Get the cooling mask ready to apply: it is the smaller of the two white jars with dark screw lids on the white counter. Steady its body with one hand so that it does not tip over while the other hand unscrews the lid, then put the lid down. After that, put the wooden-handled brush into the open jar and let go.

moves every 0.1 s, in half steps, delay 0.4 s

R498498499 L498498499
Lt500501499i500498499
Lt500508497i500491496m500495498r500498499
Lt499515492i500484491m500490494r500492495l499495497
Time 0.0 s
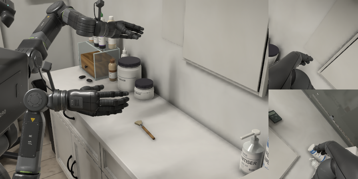C526 R485614481573512567568490427096t515488623i521606624m504606625r487607622l472604602e418677427 L505600590593531482482498402096t515512623i521394624m504394625r487393622l472396602e413590638

Lt500520487i500479485m500482487r500485490l499489492
Lt500517487i500483488m500482486r500483488l498483485
Lt500510491i500490490
Li500495494m500493494r500492494
Lt500501498i500498497m500497498r500494495l500496495
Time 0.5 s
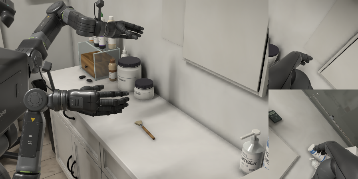C526 R485614481573512567568490428096t515488623i521606624m504606625r487607622l472604602e419677427 L505600590593531482482498402096t515523618i521385620m504387621r487388619l471393600e413590638

Li500501501m500500501r500498499l500498498
L499502502501500503500t500494505i500508507m500506506r500508506l502507506
L499510509503502507500t500488509i500513510m500512510r500512510l501512511
L501524524506504513500t500488509i500514510m500513510r500513509l501510509
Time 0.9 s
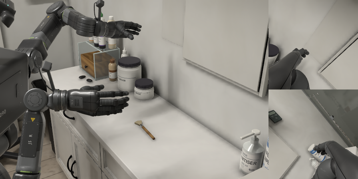C526 R485614481573512567568490428096t515488623i521606624m504606625r487607622l472604602e419677427 L505600590593531482482498402096t515536607i521371608m504370608r487372607l470379588e413590638

L505538541508504521500t500491507i500512508m500513509r500511507l500503503
L506546546510506525500t500495503i500505503m500506503r500506503l500503502
L506544539508506524500t500496502i500504502m500505502r500503502e484546514
L505540534508506521500t500496502m500502501r500501501e467488503
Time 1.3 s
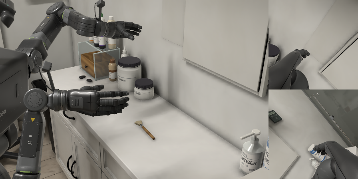C526 R485614481573512567568490427096t515488623i521606624m504606625r487607622l472604602e419677427 L505602592592535482481499402096t515528613i521380615m504378616r487380613l472387596e413595640

L502538542509504523500i500502501e455458500
L504550550511506528500t501489503i500510504m500506502
L508562559512506534500t500504498i500499500m500500501e468470499
L510566563514508535500t500501500i500497499m500499500e482486498
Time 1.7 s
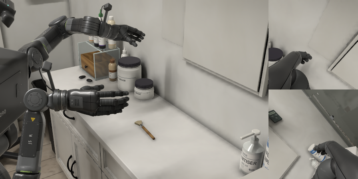C526 R485614481573513567568490428096t515488623i521606624m504606625r487607622l472604602e419677427 L506613601584551480477501403096t515520619i521389621m504388622r487388618l472391599e409605643

L510566563514508535500i500495498
R499498497 L509564560514508535500m500499499
L510564559514506535500
L510564559514506535500
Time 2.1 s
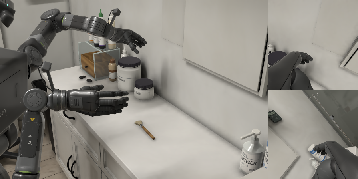C526 R485614481573512567568490427096t515488623i521606624m504606625r487607622l472604602e418677427 L507625612570569481471503404096t515516620i521393623m504391624r487388619l472391599e403599643

L511566561514508535500
L511566561514508535500
L510566559514508535500
L510566559514508535500
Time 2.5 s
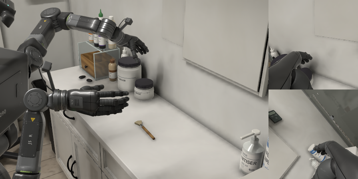C526 R485614481573512567568490428096t515488623i521606624m504606625r487607622l472604602e418677427 L509640626549586485465504406096t515517621i521390622m504389623r487388619l472391599e405599642

L510564559515508533500
L510562556513506532500
L508554548511504528500e542614486
L504538531507504519500e530568486
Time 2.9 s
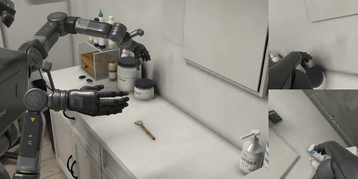C526 R485614481573512567568490427096t515488623i521606624m504606625r487607622l472604602e418677427 L511655639525597492458503409096t515517621i521390622m504389623r487388619l472391599e413608643

L504514517506504509500
L500506504
hold
hold
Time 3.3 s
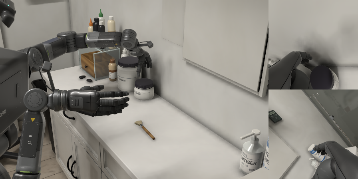C526 R485614481573513567568490428096t515488623i521606624m504606625r487607622l472604602e419678427 L512668651503600498453500411096t515517621i521389621m504389623r487388619l472391599e421629641

hold
hold
hold
L497494498
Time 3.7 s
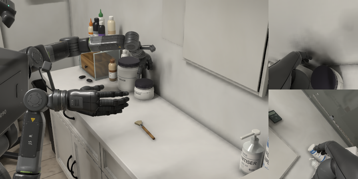C526 R485614481573512567568490427096t515488623i521606624m504606625r487607622l472604602e419678427 L512670652500600500452500412096t515517621i521390621m504389623r487388619l472391599e422630640

L495492497
hold
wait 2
L497506501t500499500r500502501l500502501
L496516502t500493502i500503501m500502500
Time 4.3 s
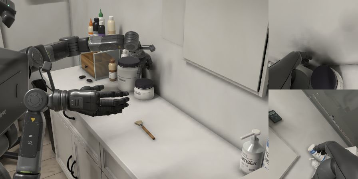C526 R485614481573512567568490427096t515488623i521606624m504606625r487607622l472604602e419678427 L512669652500600500452500412096t515517621i521390622m504389623r487388619l472391599e421630640

L495530504t500498501i500502501m500502501l500501501
L493542503501498503500t500493502i500504501
L494546501t500484503i500508502m500504501
L497542501500500500500t500474503i500513503m500507501
L497528501t500481503i500509503m500505501
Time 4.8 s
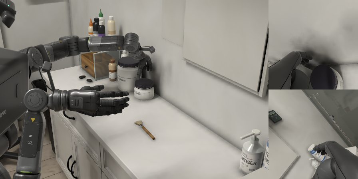C526 R485614481573512567568490428096t515488623i521606624m504606625r487607622l472604602e419678427 L512673652500600500452500412096t515513622i521391622m504390623r488390620l472393600e421629641

L496522500t500516497i500492499m500497500
L497524501t500498500i500502501m500507501r500505502l500504503
Lt500498499i500501500m500514501r500511502l501508505
Lt501492502i500497499r500511501l501509505
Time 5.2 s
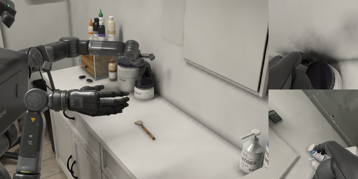C526 R485614481573512567568490427096t515488623i521606624m504606625r487607622l472604602e419677427 L511681653500600500453500412085t515499625i521401625m504396624r488390620l472393600e420631641

Lt501490501m500505500r500511500l501507504
Lt500495501i500501500r500505500l500507503
Lt501473502i500516503m500504500r500506500
Lt502454497i499527503m500511499
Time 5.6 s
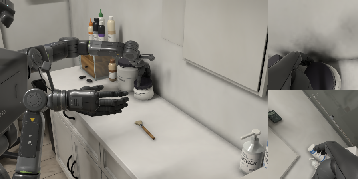C526 R485614481573512567568490427096t515488623i521606624m504606625r487607622l472604602e419678427 L511681653500600498453498412089t515506623i521399625m504407625r488400622l472400605e420631640

Lt504438489i499531501m500516498
hold
Lt505442487i499528499m501517498r500502500l499499500
Lt505445488i499527499
